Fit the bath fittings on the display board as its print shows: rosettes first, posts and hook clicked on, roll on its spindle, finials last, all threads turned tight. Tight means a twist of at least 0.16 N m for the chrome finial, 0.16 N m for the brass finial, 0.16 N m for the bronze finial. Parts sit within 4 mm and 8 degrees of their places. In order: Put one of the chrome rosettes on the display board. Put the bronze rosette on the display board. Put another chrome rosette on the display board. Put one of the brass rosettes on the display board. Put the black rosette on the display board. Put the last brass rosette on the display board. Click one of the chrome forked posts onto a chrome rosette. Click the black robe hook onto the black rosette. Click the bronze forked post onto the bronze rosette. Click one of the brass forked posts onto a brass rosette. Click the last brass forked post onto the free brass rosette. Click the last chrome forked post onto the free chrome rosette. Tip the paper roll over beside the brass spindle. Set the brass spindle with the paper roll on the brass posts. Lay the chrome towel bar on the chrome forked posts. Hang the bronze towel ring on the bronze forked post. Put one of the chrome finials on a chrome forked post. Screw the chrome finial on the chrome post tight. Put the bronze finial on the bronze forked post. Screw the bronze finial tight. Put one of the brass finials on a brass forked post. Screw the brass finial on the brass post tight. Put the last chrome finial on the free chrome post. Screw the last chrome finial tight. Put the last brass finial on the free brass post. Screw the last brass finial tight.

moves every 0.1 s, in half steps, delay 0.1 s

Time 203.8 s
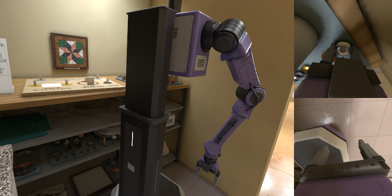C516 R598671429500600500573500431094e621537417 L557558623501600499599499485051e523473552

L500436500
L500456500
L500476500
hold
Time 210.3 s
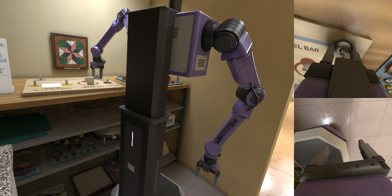C516 R598672429500600500573500431094e621537417 L404556559500600500578500563051e461442544

hold
hold
hold
hold
L500502498500500500513
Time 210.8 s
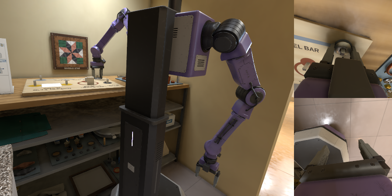C516 R598671429500600500573500431094e621537417 L404556560500600500578500563051e461441544

hold
hold
hold
L500500500
L502476500
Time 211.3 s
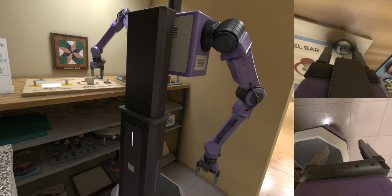C516 R598671429500600500573500431094e621537417 L404556559500600500578500563064e461441544

L508444499
L535418499500498500500
L565408497500494500500
L600422494498488500500
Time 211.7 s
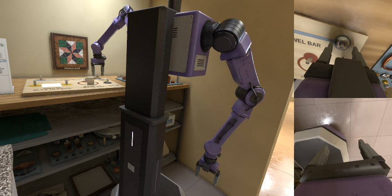C516 R598671429500600500573500431094e621537417 L407547559500600500578500563064e465437543

L622442494498484500500
L638466494498480498500
L644482495500480498500e618464469
L649494493500480498500
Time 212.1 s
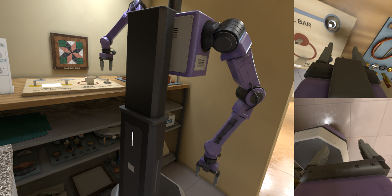C516 R598671429500600500573500431094e621537417 L428537559500600500571500571064e486426537

L649498493500482500500
L650502500498482500500
L649502506498482498500
L648504513498480498500
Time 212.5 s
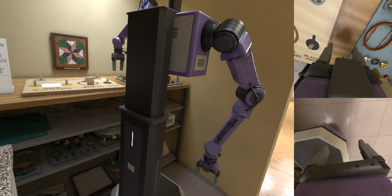C516 R598671429500600500573500431094e621537417 L449537558500600500564500577064e500423532

L646504523500480498500e601506448
L645502533500480498500
L644502541500480498500
L640502551500480498500
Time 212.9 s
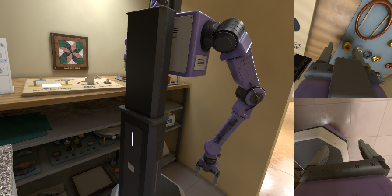C516 R598671429500600500573500431094e621537417 L471537562500600500556500583064e516424524

L637504558500480498500e567526467
L634504568500480498500e551524481
L631504574498480498500e533522493
L629502584500480498500
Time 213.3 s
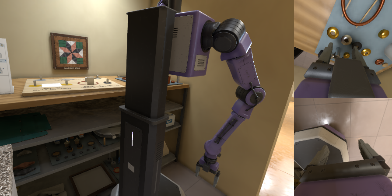C516 R598671429500600500573500431094e621537417 L492536571500600500546500589064e528427518

L625502587500482498500e516524516
L622502593500482498500e510526528
L618502594500482498500
L617504598500480498500
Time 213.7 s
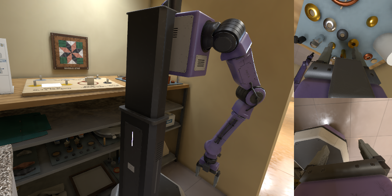C516 R598671429500600500573500431094e621537417 L512536585500600499537501593064e531431520

L615504598500480498500
L615506598502480498500
L613508595502482498500
L606516590502482500500e512574554
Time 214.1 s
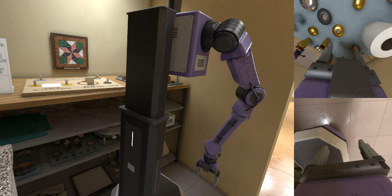C516 R598671429500600500573500431094e621537417 L532537602500600499526501597064e534441529

L593524580500486500500e506578553
L567532556500490498500
L538534534
L516528516
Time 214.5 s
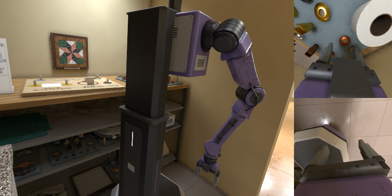C516 R598671429500600500573500431094e621537417 L544541612500600499520501598064e534452537

L505520507502498498500
hold
hold
hold
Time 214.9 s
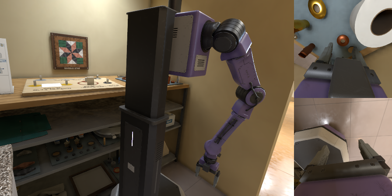C516 R598671429500600500573500431094e621537417 L545543613501600500519500598064e534454538

hold
hold
L500520498
L500540498
L500558498500502502500
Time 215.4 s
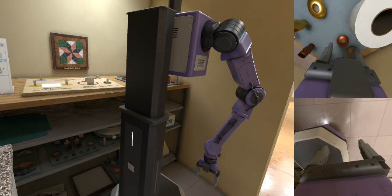C516 R598671429500600500573500431094e621537417 L545545613501600500519500598064e535455538

L500566500
L500564500
L500556500
L500538500
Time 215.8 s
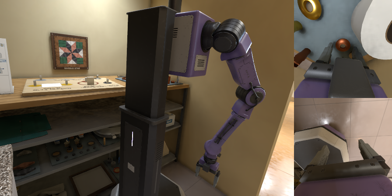C516 R598671429500600500573500431094e621537417 L545554613500600499519501598064e535459540

hold
L500510498
L500504498502500500460
L500502498500500500460
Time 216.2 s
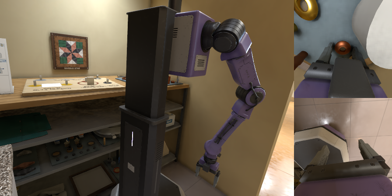C516 R598671429500600500573500431094e621537417 L545558613500600500520500598058e535462540

L500502500500500500460
L500502500500500500490
L498498500500500500490
L496476497500500500490
L491450491e505464480
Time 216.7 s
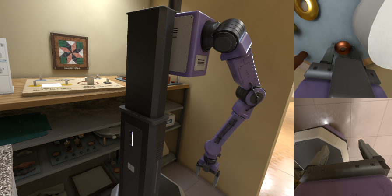C516 R598671429500600500573500431094e621537417 L545558613500600500520500598051e535462540

L474436470
L453434447
L432450425
L415466417500500500500
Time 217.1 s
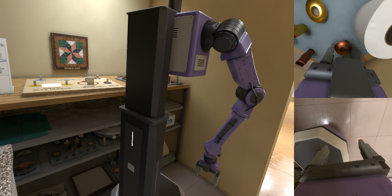C516 R598671429500600500573500431094e621537417 L540548608500600500520500598051e536450534

L407480430
L405486456e483456479
L419488490
L435492517
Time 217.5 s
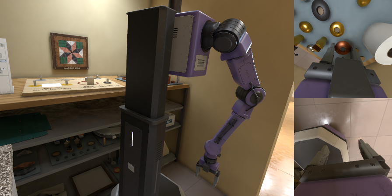C516 R598671429500600500573500431094e621537417 L528544598500600501520499598051e535442529

L458494524
hold
hold
hold
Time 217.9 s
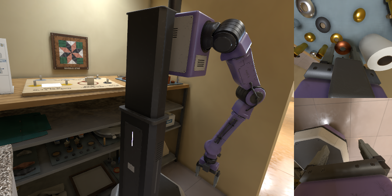C516 R598671430500600500573500431094e621537417 L520543601500600500520500598051e531442532

hold
hold
B500500503
B500500512
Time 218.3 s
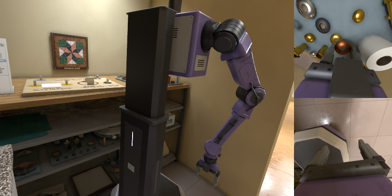C516 R598671429500600500573500431094e621537417 L520543601500600500520500598051e531442532

B500500525
L496502499 B500500539
R500502502 B500500551
B500500562
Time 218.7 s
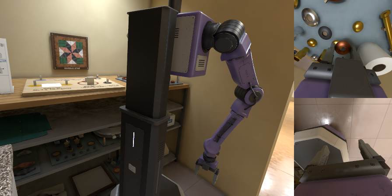C516 R598671436500600500578500437094e623537427 L506542600500600500512500599051e522442532

L496502499500498500500 B500500570
B500500576
B500500579
B500500580
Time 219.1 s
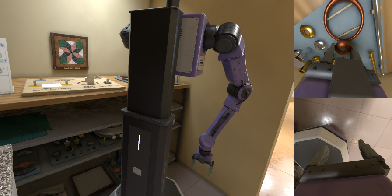C516 R597672449500600500588500452094e622537443 L477543595500600500494500600051e506442531

B500500579
R500502500 B500500575
B500500569
B500500560
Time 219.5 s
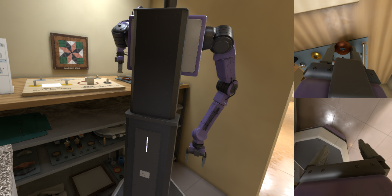C516 R591671468500600500597500475094e616537470 L438543580500600500469500595051e480442524

B500500550
B500500538
L502500500 B500500525
L504500503
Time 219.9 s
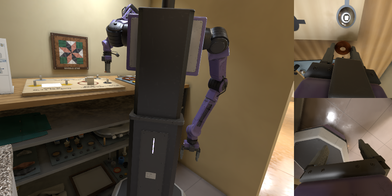C516 R585671477500600500599500488094e611537481 L420543567500600500456500590051e470442519

R502502498
hold
L502502500
hold
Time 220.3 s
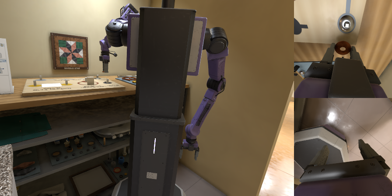C516 R585671477500600500599500489094e611537481 L419542567500600500456500590051e470442519

hold
L491502480500516500500
L481500461500534500500
L469500437500552500500
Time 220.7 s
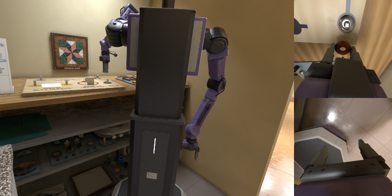C516 R585671477500600500599500489094e611537481 L419543566500600500457500590051e470441519

L461498422500564500500
L456500413500572500500
L456500411500576500500e464460470
L457500409498578500500
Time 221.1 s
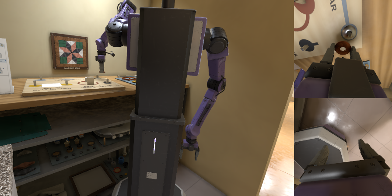C516 R585671477500600500599500489094e611537481 L413542555500600500487500599051e466436515

L457500409498578502500
L456502411498576502500
L456502411500576500500
L458504413500576500500
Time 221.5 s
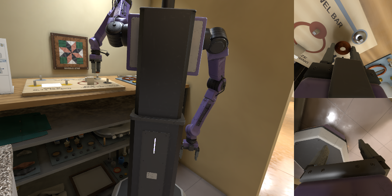C516 R585671477500600500599500489094e611537481 L405542539500600500534500594051e457428508

L458506415500576500500
L463510424500572500500
L467514433498562500500
L477518450498542500500
